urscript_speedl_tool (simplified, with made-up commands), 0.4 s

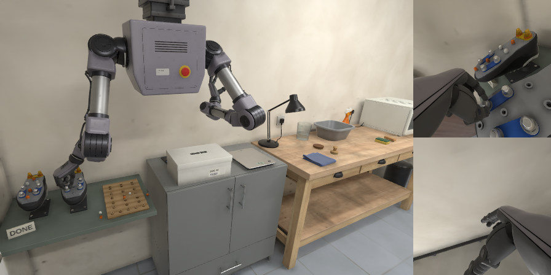R 104 149 1405, 64 -68 34, -73 -41 55, 96, tips 15 -12 123, 26 105 124, 5 106 125, -16 106 122, -40 102 103. L -644 623 972, 1 100 0, 86 0 51, 3, tips 15 -33 124, 21 -58 125, 5 -44 68, -11 -41 59, -27 -37 54. Base. Camera 813, 1 34 94, 100 -3 0

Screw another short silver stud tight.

right: speedl(in_tool([0.000, 0.000, 0.000, 0.00, 0.00, 0.00]), a=5)
right: rq_move(0)
right: set_thumb([0.000, 0.000, 0.000])
right: set_index([0.000, 0.000, 0.000])
right: set_middle([0.000, 0.000, 0.000])
right: set_ring([0.000, 0.000, 0.000])
right: set_little([0.000, 0.000, 0.000])
left: speedl(in_tool([0.005, -0.004, 0.000, 0.00, -0.02, 2.01]), a=5)
left: rq_move(255)
left: set_thumb([0.000, -0.002, 0.000])
left: set_index([0.000, 0.000, 0.000])
left: set_middle([0.000, 0.000, -0.008])
left: set_ring([0.000, -0.003, -0.007])
left: set_little([0.000, -0.003, -0.006])
set_base([0.000, 0.000, 0.000])
